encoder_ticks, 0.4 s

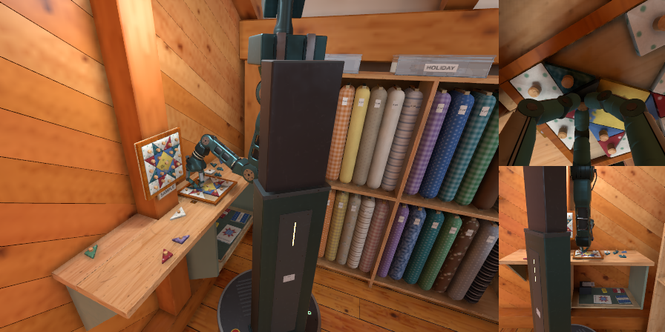R joints -42 7 110 25 -85 144, 331 286 37, 0 0 -100, -13 -99 0, 8, tips 0 -11 151, 11 6 151, -11 7 151. Torso joints 682. Base. Camera -746 324 635, 87 -25 -42, -27 -96 1
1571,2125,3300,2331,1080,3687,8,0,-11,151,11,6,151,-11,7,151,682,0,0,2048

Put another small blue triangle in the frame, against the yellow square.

1571,2122,3287,2331,1096,3680,0,0,0,145,-6,0,142,7,0,140,682,0,0,2048
